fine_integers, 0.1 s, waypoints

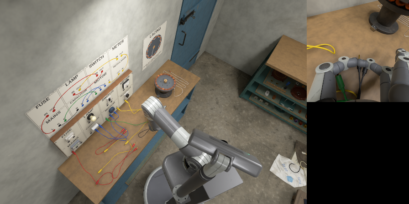R 639 7 835, 72 -28 -64, -25 -96 14, 0, tips 0 -12 156, 30 112 167, 0 6 155, -30 114 165. Base. Camera -119 443 2381, 47 -26 -85, -38 -92 7
63894,705,83510,26340,-2509,11990,0,0,-1168,15618,3034,11200,16742,0,609,15482,-3034,11396,16516,0,0,0

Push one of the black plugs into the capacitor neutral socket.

63917,676,83157,26393,-2553,11970,0,0,63,14817,3034,10882,16942,0,-1055,14457,-3034,10763,16880,0,0,1
